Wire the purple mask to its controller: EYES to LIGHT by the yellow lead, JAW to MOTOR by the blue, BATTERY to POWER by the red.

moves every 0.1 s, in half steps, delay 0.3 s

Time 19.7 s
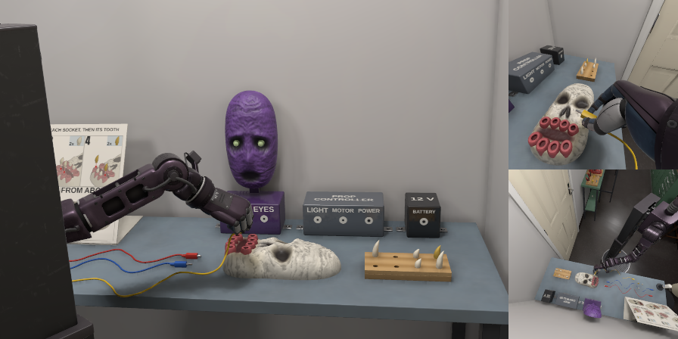C516 R487611553519584551594499466003t514527604i513549605m506537557r492535550l482534545e398593513

B451471484
B452472485
B458476486
B467481489
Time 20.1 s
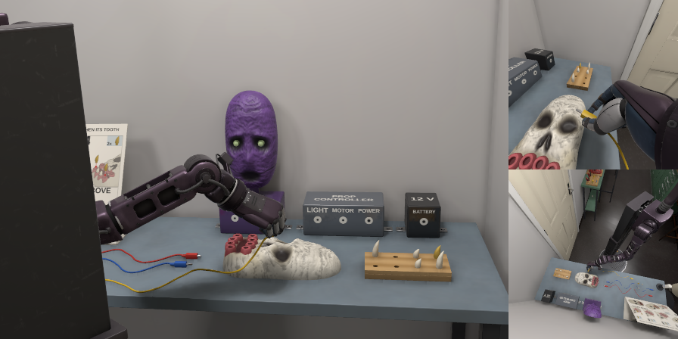C516 R506611546520584550593500463003t514527604i513549605m506537557r492535550l482534545e414593510

B478487493
B491494497
hold
hold
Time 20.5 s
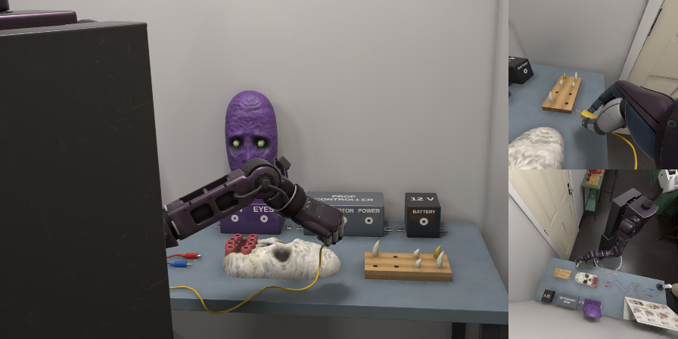C516 R532611535522584549591500459003t514527604i513549605m506537557r492535550l482534545e436593503

hold
hold
hold
hold
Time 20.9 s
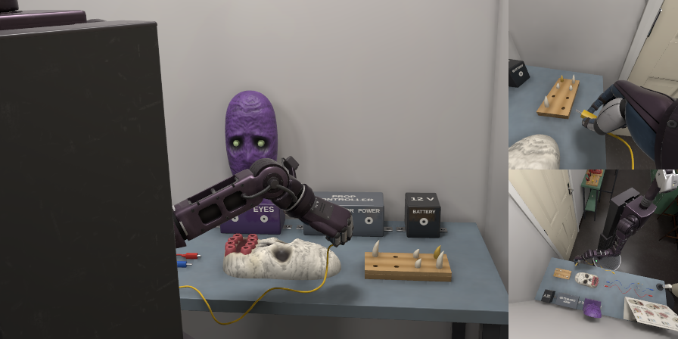C516 R533611534523584549591500459003t514527604i513549605m506537557r492535550l482534545e439593502

hold
hold
hold
hold
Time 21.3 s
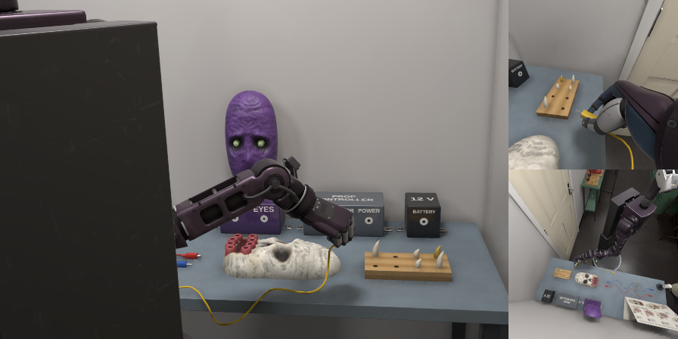C516 R534611534522584549591500459003t514527604i513549605m506537557r492535550l482534545e439593502

R496498518500498500500
R493498539500496500500
R487498569498492499500
R484498594498488499500
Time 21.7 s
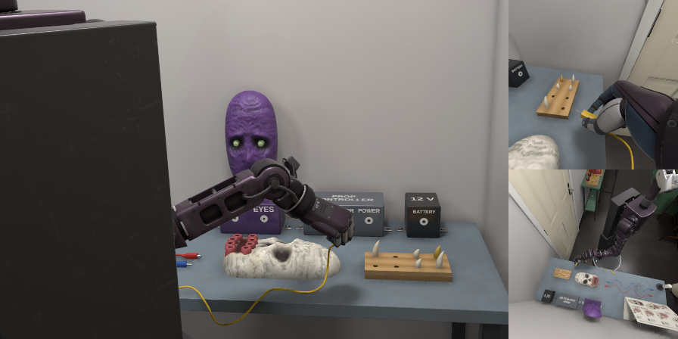C516 R534611535522584549591500459003t514527604i513549605m506537557r492535550l482534545e440592503

R483498605497486501500
R484498609499484502500
R484500608499482502500
R485504606498482499500
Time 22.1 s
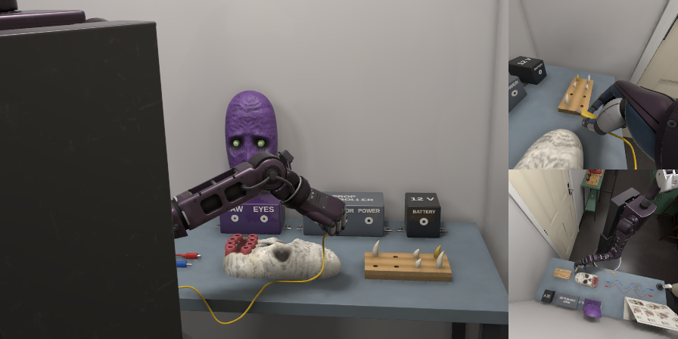C516 R532611550519585550594499465003t514527604i513549605m506537557r492535550l482534545e439591509

R486510604498482499500
R487520602500486500500t501506498i501494498
R491540593500490500500t501507498i501493498m500500499
R497558581500494500500t501508498i501492498m500500498r500501499l500500499
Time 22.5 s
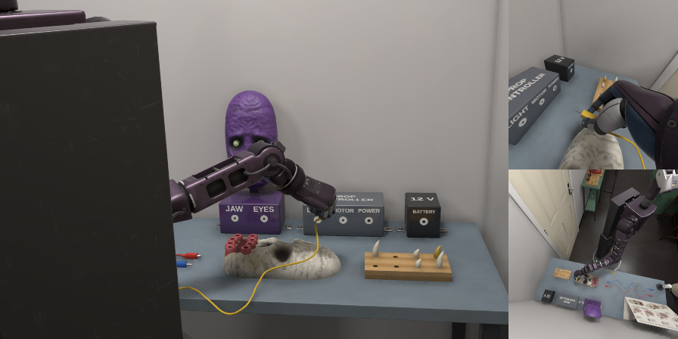C516 R529612573512586550597499477003t514527604i513549605m506537557r492535550l482534545e442587520

R499558557t500509498i501491497r500501498l500501499
R502544534m500500498
R501528516m500501498r500501498l500501499
R499514506t501509497
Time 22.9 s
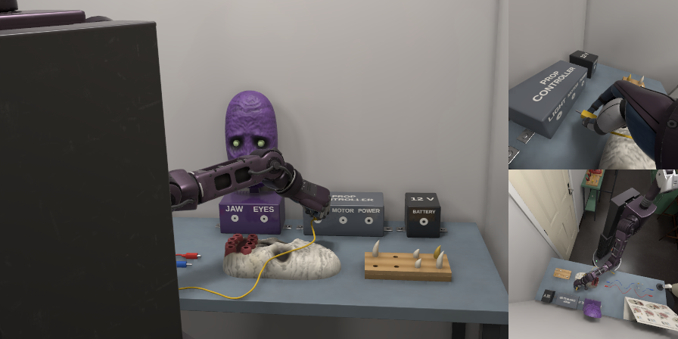C516 R528621592509586550599500483002t514528604i513548606m506537555r492535549l482534545e446582530

Rt501506498i501495498
Rt501504499i501496499m500500501r500499501l500499501
R499500497m500499502r500499502
Rm500499503r500499502l501499502
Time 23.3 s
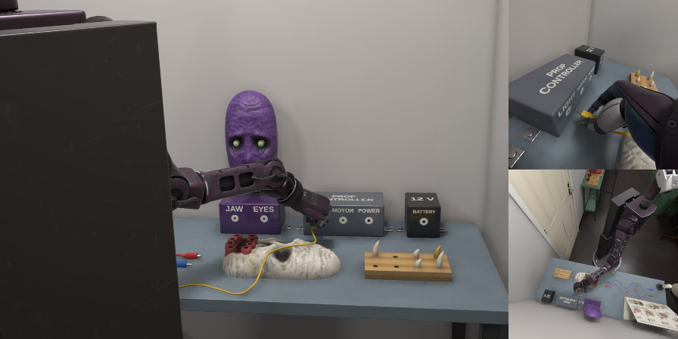C516 R528627595509586550599500483002t513528604i513548605m506538553r492536547l482535543e450580532

Rr500499502
hold
hold
R497502505504490500500
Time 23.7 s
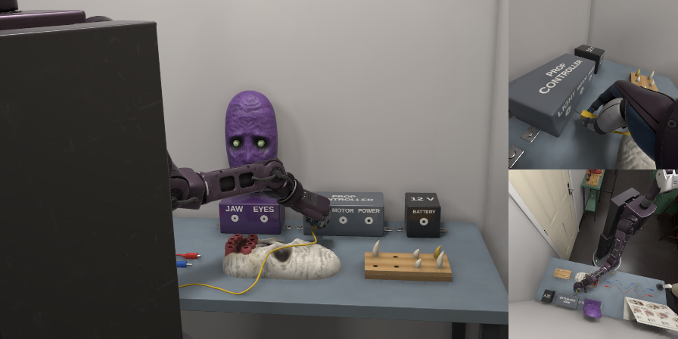C516 R528627595509586550599500483003t514527604i514549606m506537556r492535550l482534545e450580532

R498506513509482500500
R499506511507486499500
R501500507
R499498506
R498498508
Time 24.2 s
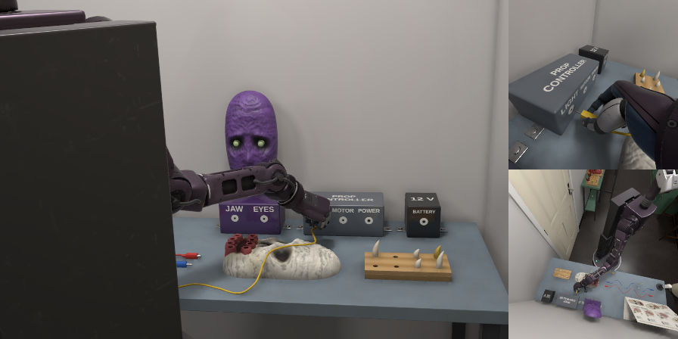C516 R528628597505584553599500490003t514527604i514549606m506537556r492535550l482534545e452581530

R498498508
R499498506
R500498504
hold
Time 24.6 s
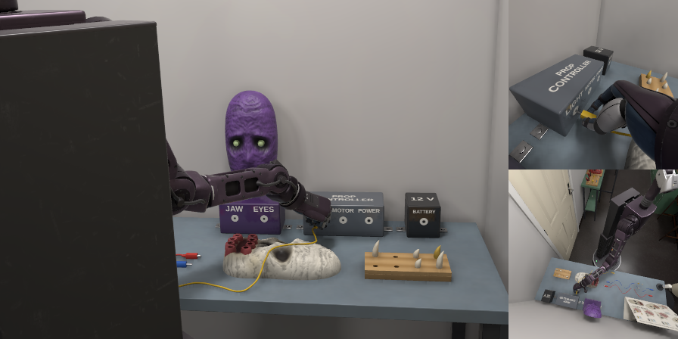C516 R528628598505584555600500492003t514527604i514549606m506537556r492535550l482534545e453581531

hold
Rt501507498i500494498
Ri501493498m500500499r500501499
Rt503515495i503485494
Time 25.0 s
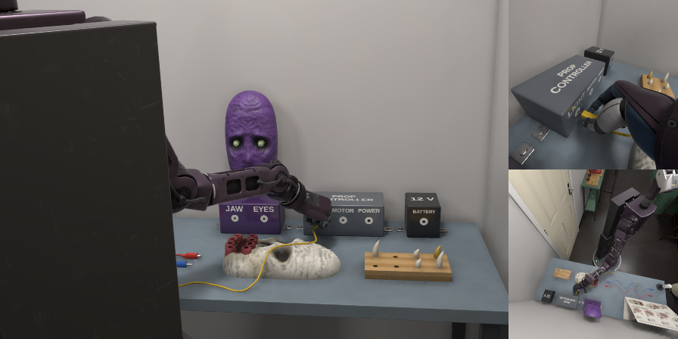C516 R528628599505584554600500492003t513527604i514549606m506537556r492535550l482534545e454580532

Rt504526489i505474487l500500499
R496500503t505532483i507468480m500501499r499500499
R495500506502504501500m500501498r499500498l500501498
R496498509502508501500t505532483i507468480
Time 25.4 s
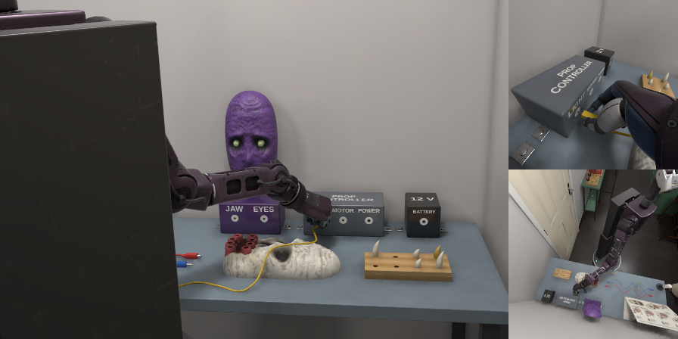C516 R528628599505584554600500492001t513528604i514548606m506537556r492535550l482534545e454580532

R495498511500508500500r500501498
R495500511500506500500m500500499
R497500507
hold
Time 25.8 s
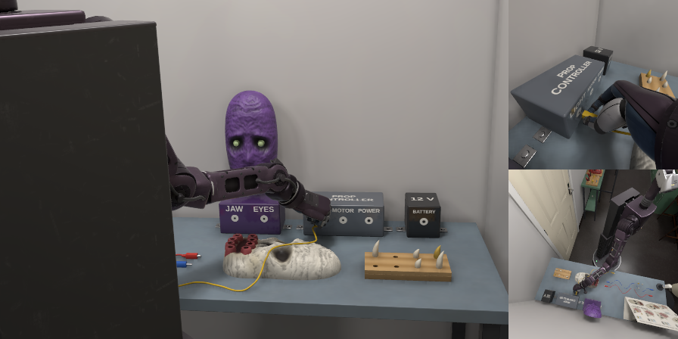C516 R528628600507583555599500488001t513530604i513548605m506538554r491536548l482535543e453579534

hold
R496500503500502500500t504525489i505474487
R496500498t501509497i501491497
R496500494t500499500i500501500
R495500487498502499500t500497500i500503500
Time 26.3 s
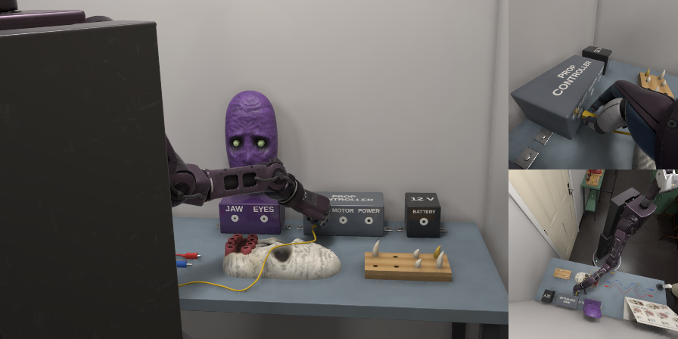C516 R528628601507583555599500486001t513530604i513548605m506538553r491536547l482535543e453578534

R493502472t500495500i500503500
R492504461
R494502471t500498500
R497500488i500501499m500500503r500500502l500499503
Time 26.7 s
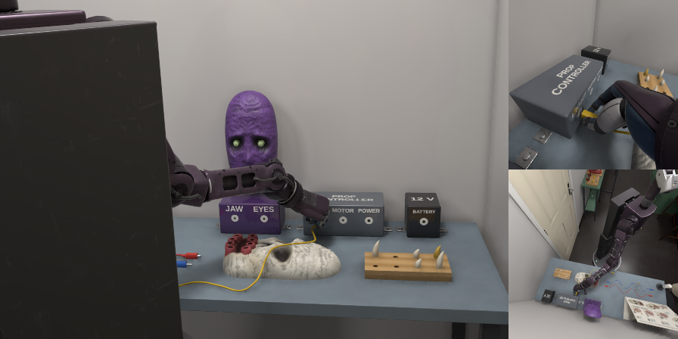C516 R528628600508584554599500485004t513528604i513551606m506538553r491536547l482535543e452579534

Rm500499506r500498505
R500500500m500499504r500499503l501498503
Rm500498504r500499505l501498503
Rm499499503r500499504
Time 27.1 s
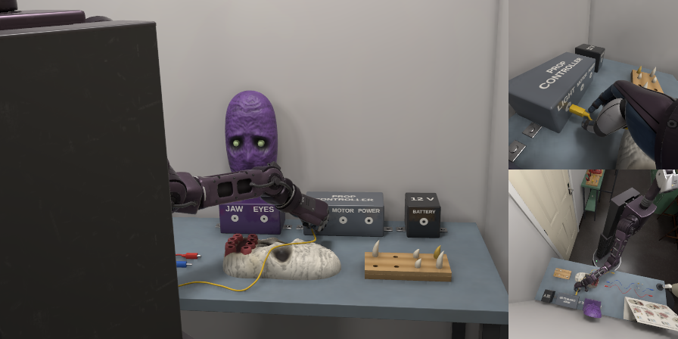C516 R527629594508584554599500484008t513525604i513553606m506538554r491536548l482535544e449582530

Rt499500500r500499504
Rt499504500i500497500m500501503l500501502
R500500500m500501502
R499502502i500496500
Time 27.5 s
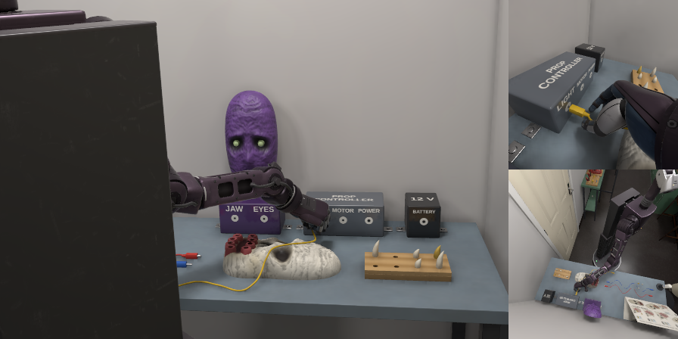C516 R527629595508584554599500484007t513524604i513553605m505536560r492534554l482532548e449582531

Rt500503500i500496500
R500498500t500503500i500496500
Rt500503500i500496500
Rt500504500i500496500
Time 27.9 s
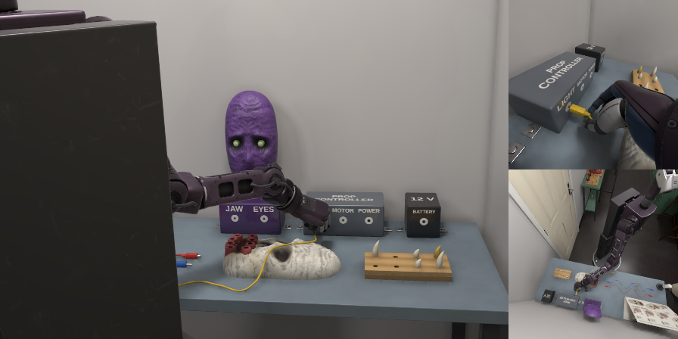C516 R527629595508584554599500484003t512528604i513551605m505537562r492534556l482533550e449581531

Rt500504500i500501500
R497498501t500505500i500501500
R497498505t500505500
R498498510t500506500
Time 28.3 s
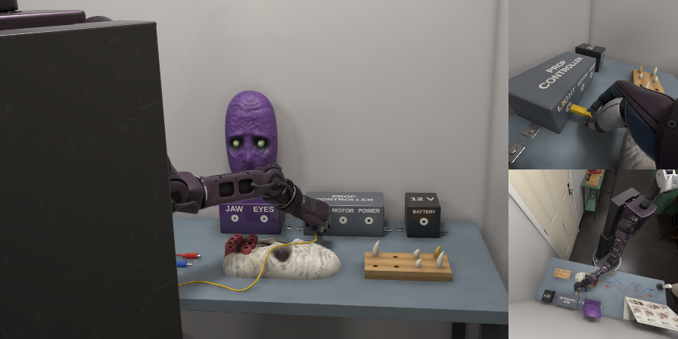C516 R527629595508584554599500484000t512530604i513547606m505537562r492534556l482533550e450581531

R498496514t501506500
R496496518i500496499
R494496522t503513495i503485495m500500499r500500499l500500499
R495496524t505524489i505473489m500500497r500500497l500500498
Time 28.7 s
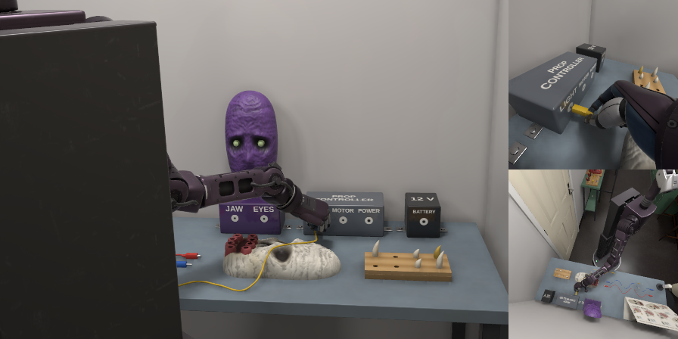C516 R527629596508584554599500484000t511534605i513550606m505537562r492534556l482533550e450580532

R496498518t509531485i507467484
R493498514m500500497l501500498
R490498511m500500497r500500498l501501498
R490498513r500500498
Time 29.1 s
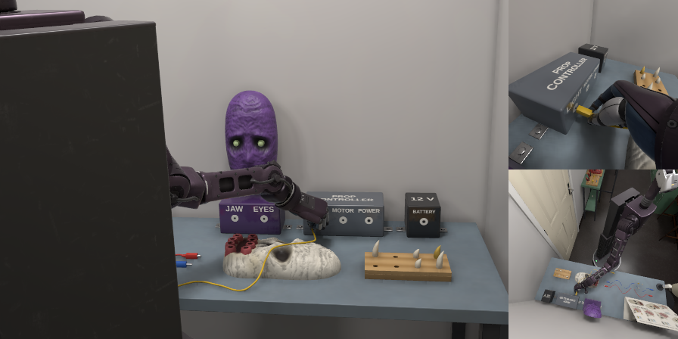C516 R527629598509584553599500484000t506536604i513552607m505537561r492534554l482533549e451579534

Rt510527487m500500497r500500498l500500498
hold
Rr500500498l500500498
Rm500500498r500500498
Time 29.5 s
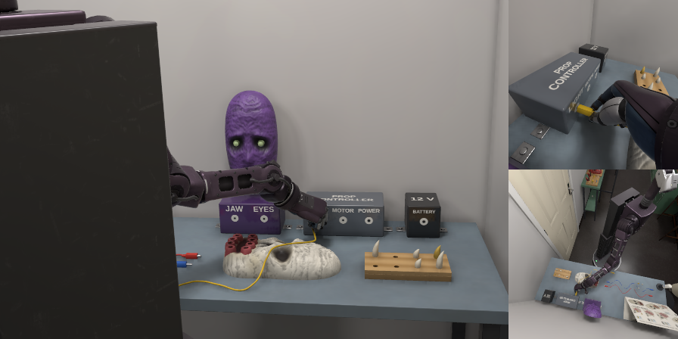C516 R526629599509584553599500484000t506540603i513552607m505537558r492534551l482534546e450579534

hold
R494494508t509521490i506469486
R493494506t508507497i504481493m500499501r500500502l500500501
R493494501t507491501i501496498m500499505r500501504l500499503
R492494498t506485501i499501498m500499504r500500504l501498504
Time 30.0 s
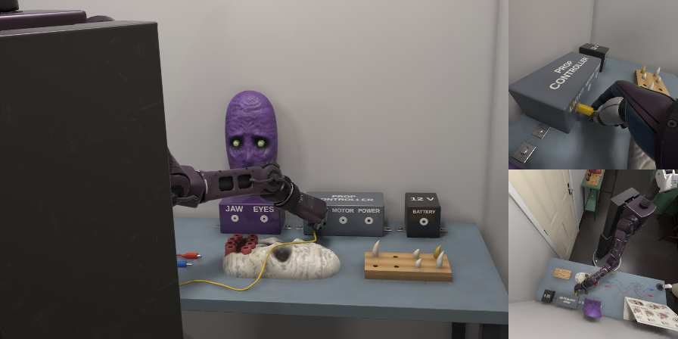C516 R526629599509584553599500483000t506540603i513552607m505538556r492534549l482534544e450579534

R495494491t506484501i499502498m500500504r500500503
R503498479t504488500i499500498l500500501
R508498477t501496500i500497498r500500502l500500501
R507498486t499500500m500500501
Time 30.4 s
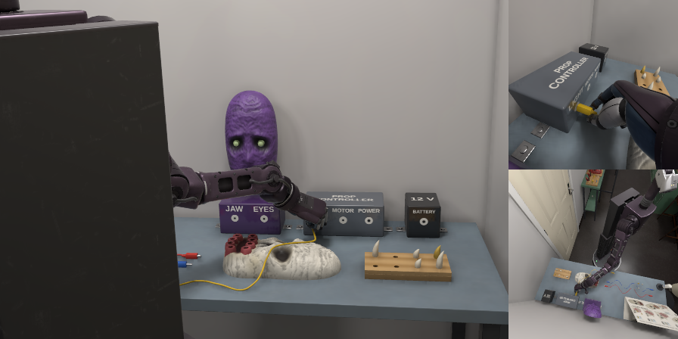C516 R526629599508584554599500484000t510533604i513554607m505537560r492534552l482533547e449580534

Rt499502500i500499500l500500501
Ri500500501
Rl500501501
hold
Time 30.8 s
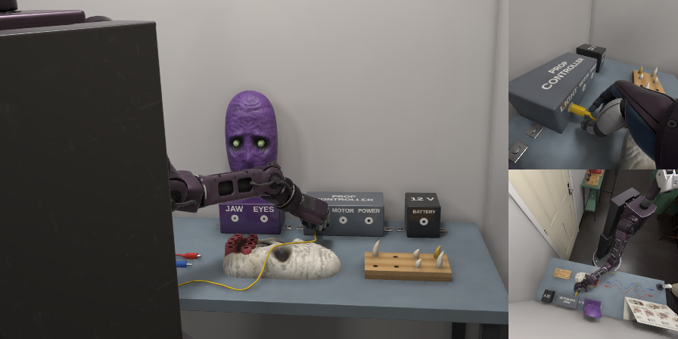C516 R527629595508584554599500484009t513524604i513553604m505537562r492533555l482532549e449581531

hold
hold
R499498497
hold
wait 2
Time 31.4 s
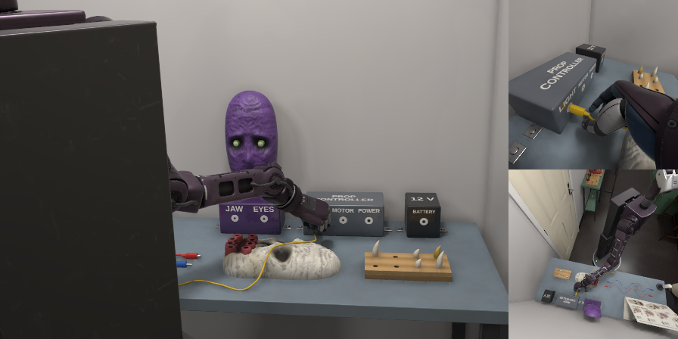C516 R527629595508584554599500484008t513525604i513554605m505537562r492534555l482533550e449581531

R500498500t500503500i500496500
R499498502
Rt500503500i501495500
Rt500503500i501495500
Rt500503500i501495500
Rt500503500i500495500
R500498500t500504500i500498500
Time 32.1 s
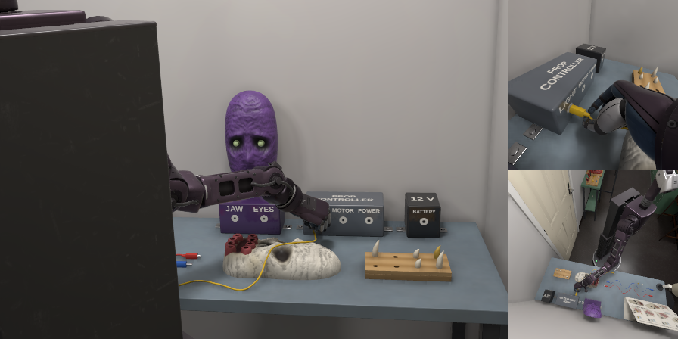C516 R528629596508584554599500484003t513527604i513550605m505537562r492534555l482533550e450581531

R499498502t500504500i500500499
R497498505t500505500
R496498509t500506500
R495498511t500506500i500499500
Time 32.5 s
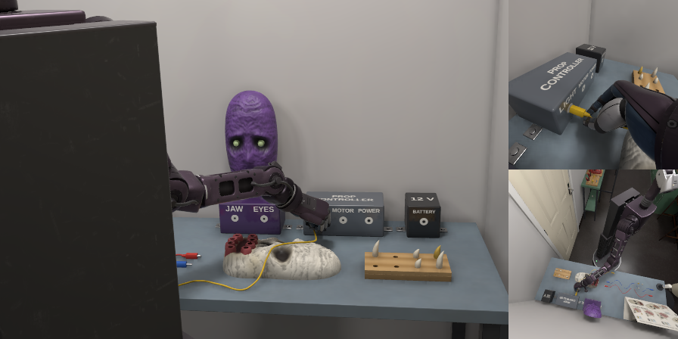C516 R528629596508584554599500484000t512529605i513547606m505537562r492534555l482533550e450581531

R496498514t501506498i501494498
R495498515t503516493i503482493m500499498r500500498l500500498
R495498520t505525487i506472487m500500497
R494500517t505527486i506471485r500500497
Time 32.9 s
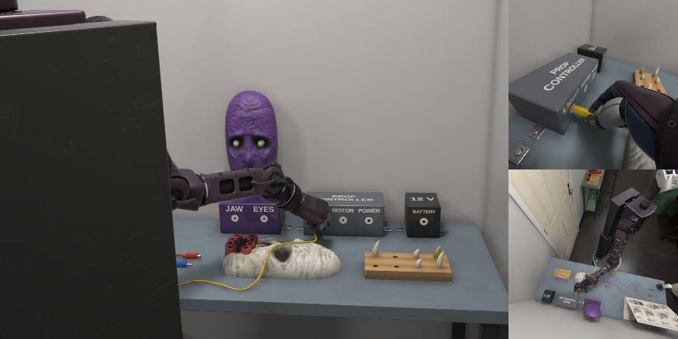C516 R527629597508584554599500484000t511533605i513549606m505537562r492534555l482533550e450580532

R493498514t505525487m500500497l501500498
R490496515i506471485r500500498
R490496515m500500497r500500498l501501498
Rr500500498l500500498
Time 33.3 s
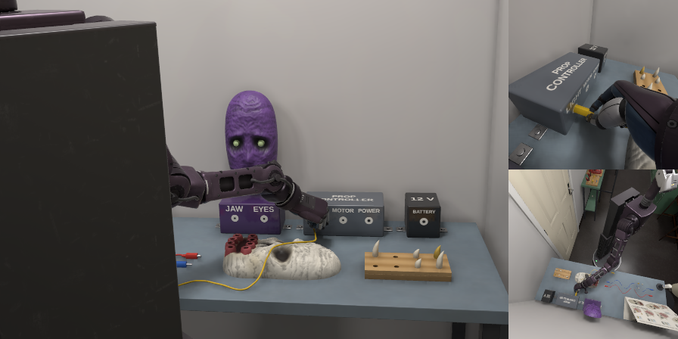C516 R527629598509584553599500484000t511537604i513549606m505537559r492534553l482533548e450579534

hold
Rm500500498r500500498l500500498
hold
hold
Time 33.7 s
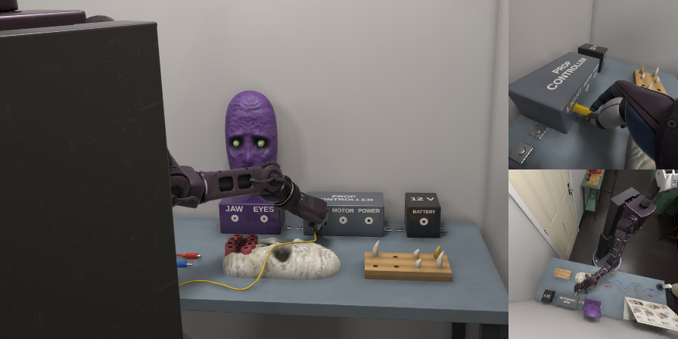C516 R527629598509584553599500483000t511537603i513550606m505537556r492533550l483533545e450579534

R492496516503498499500m500500498r499501499l500501499e513506491
Re530514470
Re546518460
Re555514458
Rt505523488r500501499l500501499e559508459
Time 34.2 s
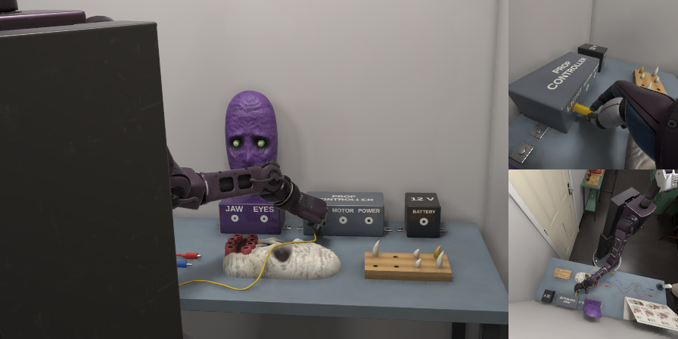C516 R526629598509584553599500483000t511538603i513550606m505537554r492534548l482534544e450580533

Re564500464
Re568492468
Re568486473
Rr500501500e568480479
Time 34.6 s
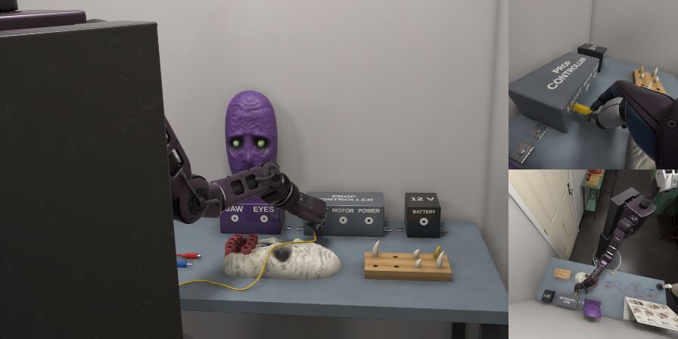C516 R526629598510584553598500482000t511538603i513550606m505537553r491535547l482535543e463583522

R497494507t504516492i505476489m500500501r500501501l500500501e551484482
R499494497t502500498i502491496m500500502r500499503l501498502
R499490493t501486501i500506499m500500505r500498507l501498506
R495484491t501484501i500509499m500499504r500499504l501498506
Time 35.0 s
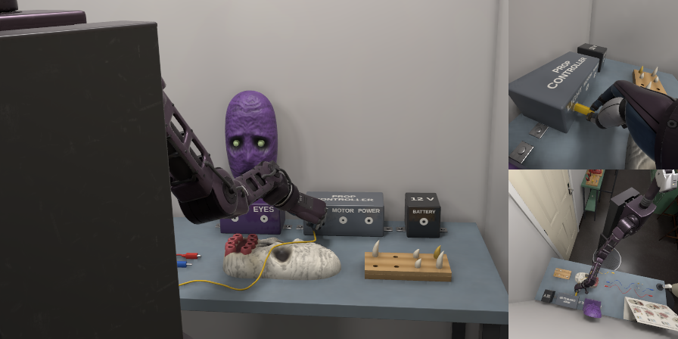C516 R526629598510584553598500483000t511538603i513550606m505537553r492536547l482535543e475581516

R492464485t500484501i499510499m500500503r500500502
R490446480t500492501i499506500m500500502r500500502
R468440465500490500500t500498500i500502500l500500501
R434444447500476500500i500499501m500500502e507516415
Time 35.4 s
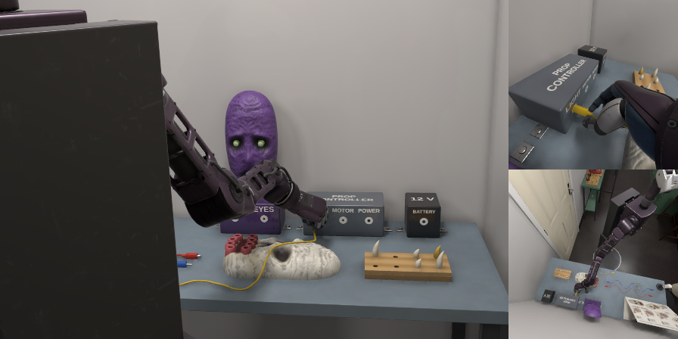C516 R526627597509584554599500484009t513525604i513556605m506537558r492534553l482533548e476581513

R411460436500462500500r500500502e510512394
R402478436500450500500m500500502r500500501e515502390
R407490440500444500500e520488397
R410496446499442502500e527476406
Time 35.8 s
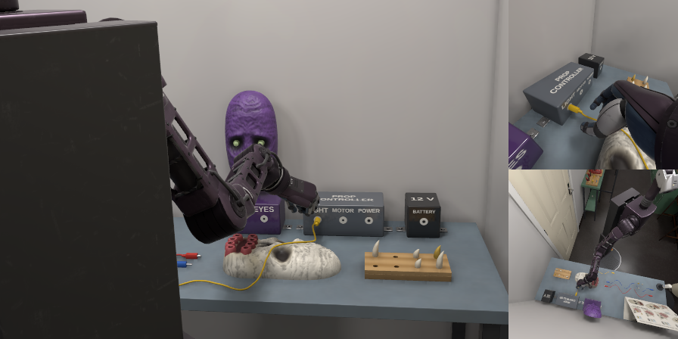C516 R517615589503584555600500495015t513520604i513559605m506537560r492534554l482533550e477584501

R415498451499442502500m500500501e541462418
R418500453500442500500e551450429
R420502453500442500500
R420502453499442502500
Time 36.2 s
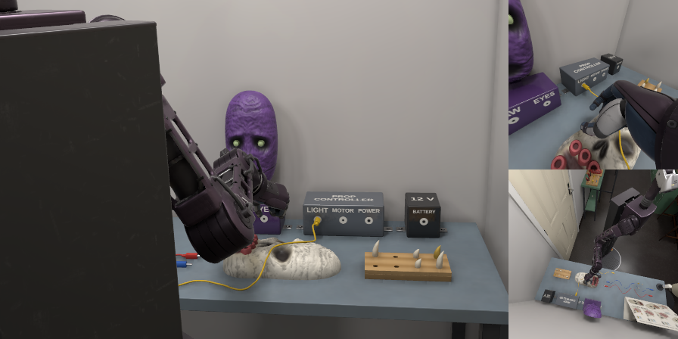C516 R496613575480584551593500538015t513520604i513559606m506537562r492534555l482533550e483580476

R419502455499442502500
R418504454499442502500
R409508450499440502500
R404512446499442502500e546448502
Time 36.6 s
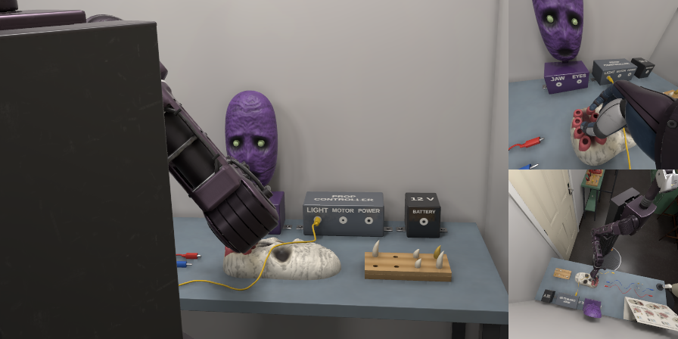C516 R481613567464584540574499567014t513520604i513559606m506537562r492534555l482533550e490573467

R400524444500448500500
R399538443499454502500
R419546455499470502500
R446546470
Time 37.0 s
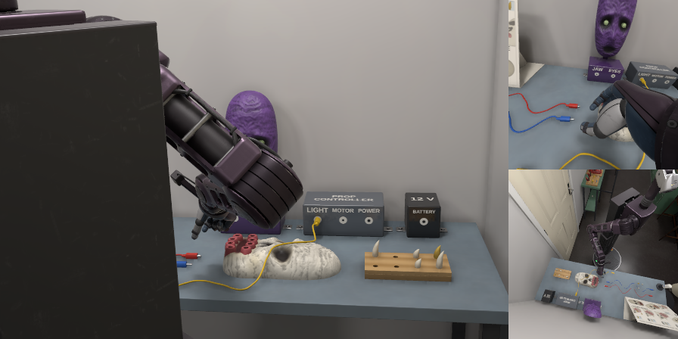C516 R462615556451584523541500591014t513520604i513559606m506537562r492534555l482533550e498562464

R470534484500496500500
R484520492
R491510496
hold
